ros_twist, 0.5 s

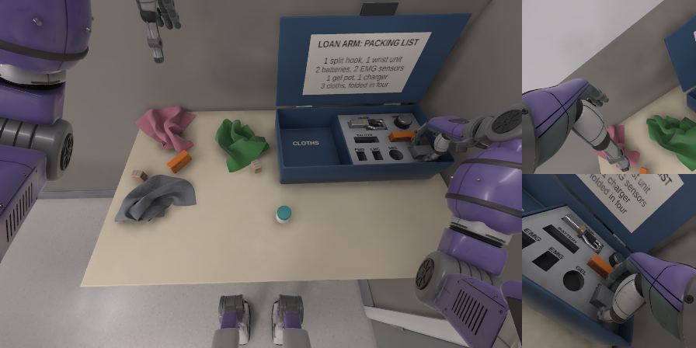R 488 -451 844, 1 -15 -99, 100 4 0, 36, tips 15 21 125, 24 72 126, 6 72 126, -10 41 65. L 555 173 1097, 0 0 -100, -100 0 0, 96, tips 15 12 123, 21 -106 124, 4 -106 125, -13 -107 122. Base. Head 0 60. Camera 157 0 1284, 50 0 -87, 0 -100 0

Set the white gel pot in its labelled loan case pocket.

right_twist: {linear: {x: 0.000, y: 0.000, z: 0.046}, angular: {x: 0.00, y: 0.00, z: 0.00}}
right_gripper: {position: 0.036}
right_thumb: {thumb_x: 0.000, thumb_y: 0.000, thumb_z: 0.000}
right_index: {index_x: 0.000, index_y: 0.000, index_z: 0.000}
right_middle: {middle_x: 0.000, middle_y: 0.000, middle_z: 0.000}
right_ring: {ring_x: 0.000, ring_y: 0.000, ring_z: 0.002}
left_twist: {linear: {x: 0.000, y: 0.000, z: 0.000}, angular: {x: 0.00, y: 0.00, z: 0.00}}
left_gripper: {position: 0.096}
left_thumb: {thumb_x: 0.000, thumb_y: 0.000, thumb_z: 0.000}
left_index: {index_x: 0.000, index_y: 0.000, index_z: 0.000}
left_middle: {middle_x: 0.000, middle_y: 0.000, middle_z: 0.000}
left_ring: {ring_x: 0.000, ring_y: 0.000, ring_z: 0.000}
cmd_vel: {linear: {x: 0.000, y: 0.000}, angular: {z: 0.000}}
head: {pan: 0.00, tilt: 0.00}
